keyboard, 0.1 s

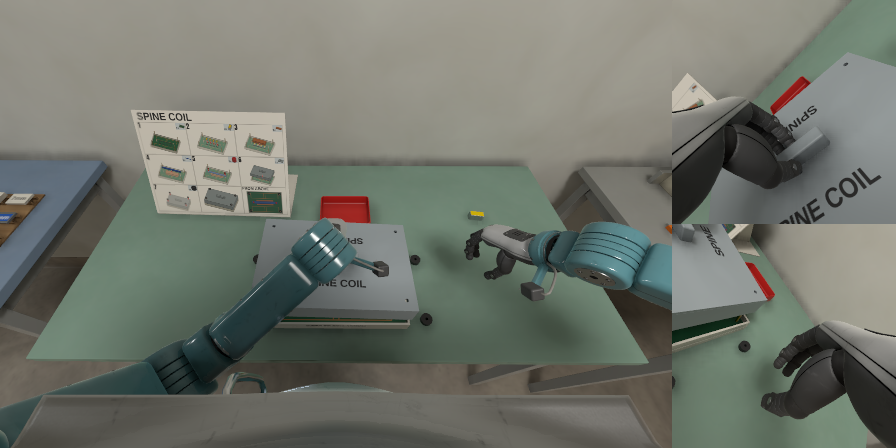R 305 504 271, 1 100 0, -33 1 94, 34, tips 15 22 125, 24 71 125, 7 71 125. L -1 511 293, 0 100 0, -1 0 -100, 12, tips 16 -33 124, 25 -61 126, 6 -61 125. Base. Head 0 53. Camera 667, 0 80 60, 100 0 0

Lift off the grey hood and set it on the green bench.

L> a14 r8 w1 x12
